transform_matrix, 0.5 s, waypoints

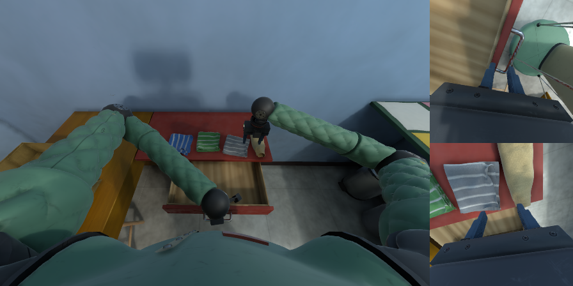R 593 -191 864, 0 0 -100, -8 -100 0, 66. L 288 -5 768, 13 0 -99, -98 -12 -13, 27. Base. Head 0 52. Camera 137 -3 1435, 62 0 -79, 0 -100 0
right matrix: 0.997 -0.080 -0.003 0.593 -0.080 -0.997 0.001 -0.191 -0.003 -0.001 -1.000 0.864; gripper: 0.066
left matrix: 0.121 -0.984 0.133 0.288 -0.993 -0.122 -0.003 -0.005 0.019 -0.132 -0.991 0.768; gripper: 0.027
base: 0.000 0.000 0.000
head: -0.001 0.900

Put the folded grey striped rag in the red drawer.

right matrix: 0.993 -0.118 -0.005 0.607 -0.118 -0.993 0.001 -0.157 -0.005 -0.001 -1.000 0.860; gripper: 0.063
left matrix: 0.241 -0.963 0.125 0.321 -0.970 -0.243 0.001 0.011 0.030 -0.121 -0.992 0.794; gripper: 0.030
head: 0.001 0.899
